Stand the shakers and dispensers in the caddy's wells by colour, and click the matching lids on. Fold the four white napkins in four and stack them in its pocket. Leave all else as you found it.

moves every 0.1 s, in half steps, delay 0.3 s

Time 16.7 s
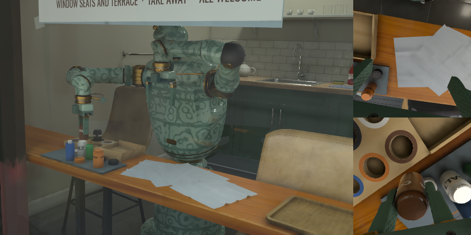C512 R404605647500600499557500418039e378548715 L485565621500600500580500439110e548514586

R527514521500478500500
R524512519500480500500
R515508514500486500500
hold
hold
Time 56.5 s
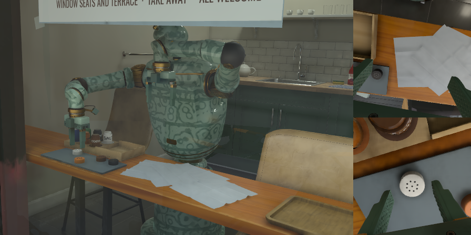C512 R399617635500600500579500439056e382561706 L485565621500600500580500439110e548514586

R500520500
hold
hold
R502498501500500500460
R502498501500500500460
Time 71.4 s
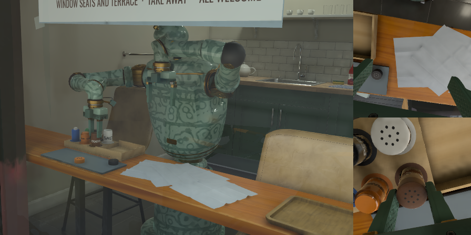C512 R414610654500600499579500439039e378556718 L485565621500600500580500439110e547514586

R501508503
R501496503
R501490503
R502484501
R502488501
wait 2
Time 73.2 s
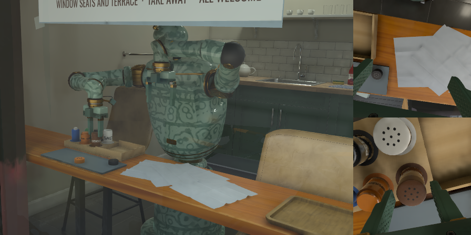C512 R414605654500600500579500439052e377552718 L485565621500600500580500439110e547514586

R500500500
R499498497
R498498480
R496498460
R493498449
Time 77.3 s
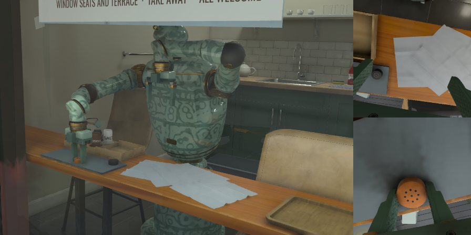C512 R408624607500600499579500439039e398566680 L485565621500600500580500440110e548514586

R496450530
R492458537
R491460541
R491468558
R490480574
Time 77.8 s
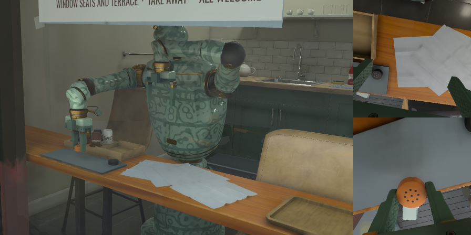C512 R408612610500600499579500439039e394559683 L485565621500600500580500439110e548514586

R490486583
R490488583
R489488584
R489488584
R490488585e479496574
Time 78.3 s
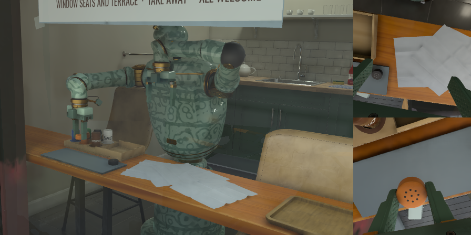C512 R405604629500600499579499439039e382554701 L485565621500600500580500439110e548514586

R490488583502500501500
R493494573
R496500565
R499504560
R499504556
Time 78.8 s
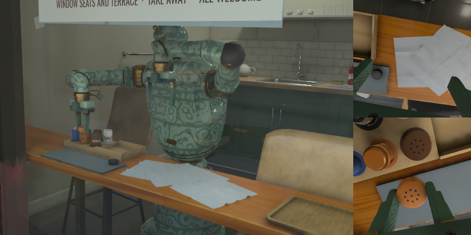C512 R401601651500600499579500439039e377552722 L485565621500600500580500439110e548514586

R498502534
R499500513
hold
R500500500
hold
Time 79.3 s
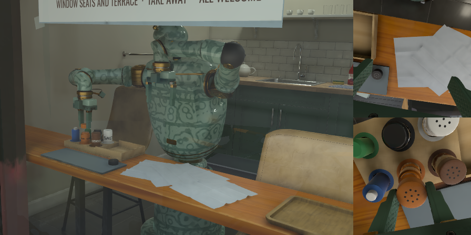C512 R401602663500600499579500439039e376552732 L485565621500600500580500439110e548514586

hold
R502506501
R502514501
R499518502
R499516502
R502514501
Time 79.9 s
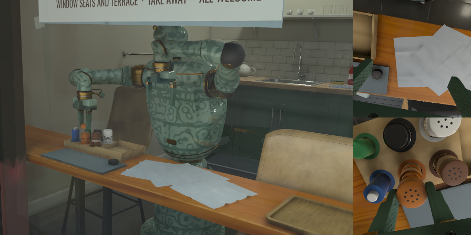C512 R401603663500600500579500439039e376552732 L485565621500600500580500439110e548514586

R502512501
R500510500
R500510500
R502510501
R502510501
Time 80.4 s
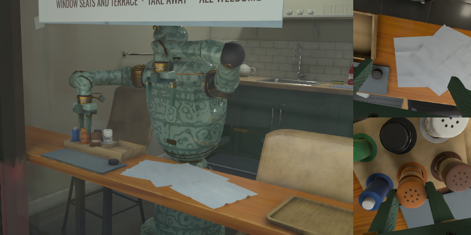C512 R401607664500600500579500439039e377555733 L485565621500600500580500439110e548514586

R499510502
R499514502
R499518502
R502522501
hold
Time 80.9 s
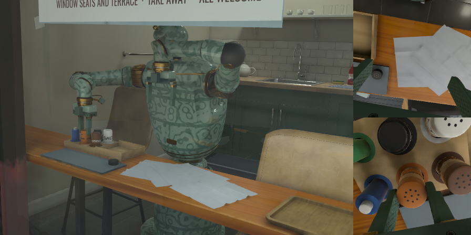C512 R401609664500600500579500439039e377556733 L485565621500600500580500439110e547514586

hold
hold
R501508503
R501496503
R502490501
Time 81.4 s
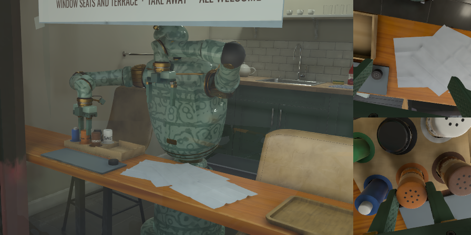C512 R401610663500600499579500439039e377556733 L485565621500600500580500439110e547514586

R502484501
hold
hold
hold
R502506501
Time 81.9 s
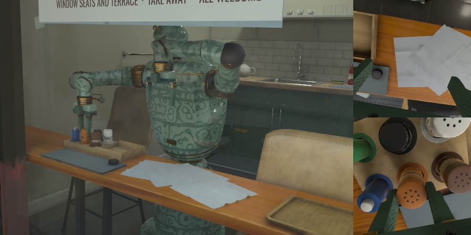C512 R401608664500600500579500439039e377555733 L485565621500600500580500440110e548514586

R502512501500500500513
hold
hold
hold
R500496500
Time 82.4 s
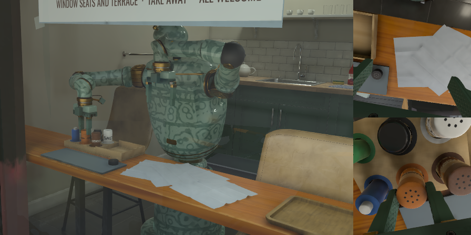C512 R401610664500600500579500439051e377556733 L485565621500600500580500439110e548514586

R500472500
R500448500
R502460501
R502486501
hold
hold
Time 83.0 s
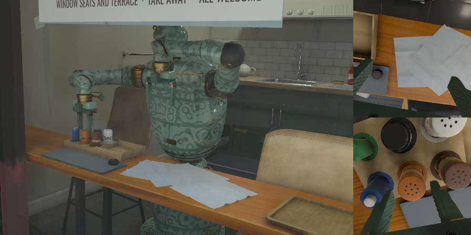C512 R401604664500600500579500439052e376553733 L485565621500600500580500439110e547514586

R517496475
R535494451
R543494440
R543496440
R547502435e514508422
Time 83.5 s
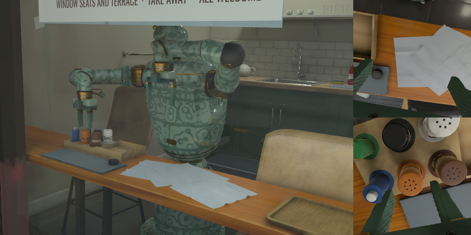C512 R402602662500600500579500439052e376552730 L485565621500600500580500439110e548514586

R550510430e522514417
R553514427e527512416
R557514425498500499503e532512416
R557514425
R555514425
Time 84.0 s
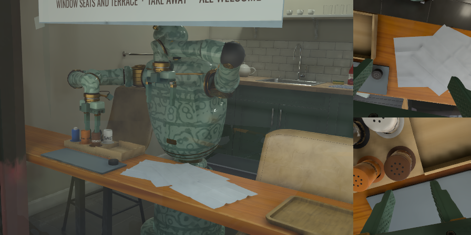C512 R414602644500600501579500439052e380552708 L485565621500600500580500439110e547514586

R553512427
R556514427
R555514425
R551518428e562518437
R545536438e559532449
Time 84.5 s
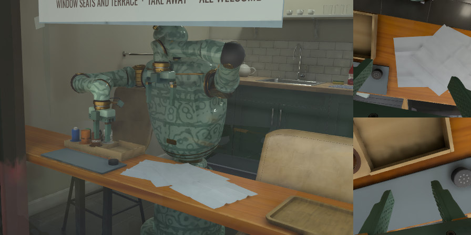C512 R429606624500600501579500439055e391554686 L485565621500600500580500439110e547514586

R533554452e550540465
R518540474
R505514491
hold
hold
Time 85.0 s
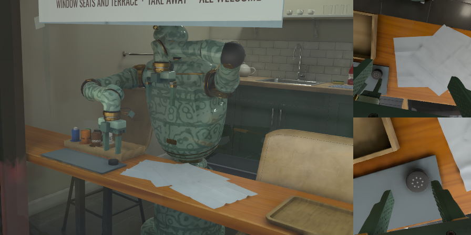C512 R442616606500600501579500439055e408561670 L485565620500600500580500439110e547514586

R499516502500500500500
R499530502
R501536503
R501532503
R499520502
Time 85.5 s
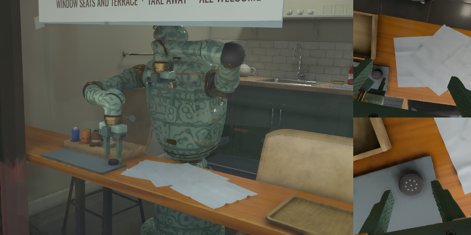C512 R442618606500600500579500439055e408562670 L485565621500600500580500439110e548514586

hold
hold
R499500502500500500460
R499500502500500500460
R502500501500500500460
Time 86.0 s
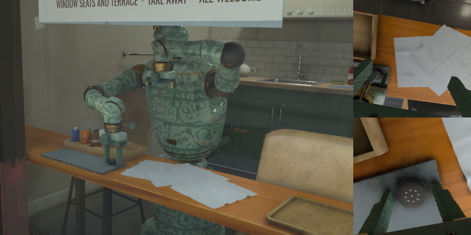C512 R442624606500600500579500439055e408566671 L485565621500600500580500440110e548514586

hold
hold
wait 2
R500464500
R499430502
R494428517
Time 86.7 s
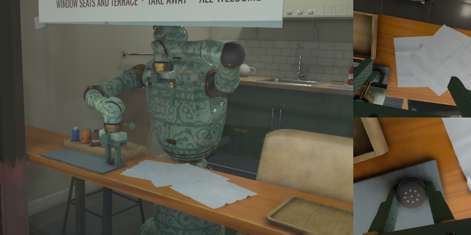C512 R442624606500600500579500439039e408566671 L485565621500600500580500439110e547514586

R488446532
R483454539
R482456541
R481466547
R478476555
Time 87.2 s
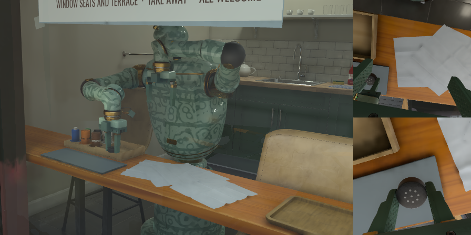C512 R441611609500600499579499439039e403558672 L485565621500600500580500439110e548514586

R475480560e460492546
R475480560
R475482560502500501500
R474482562
R470488573
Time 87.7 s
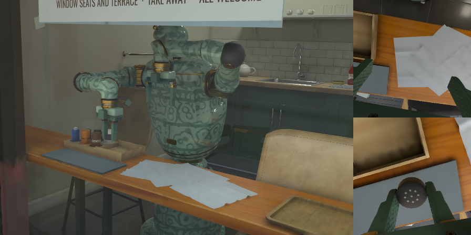C512 R435603622500600499579499439039e393552683 L485565621500600500580500439110e548514586

R464496583500500500500
R461500591
R463500592e467504592
R464500590e475504592
R463500592e482502599
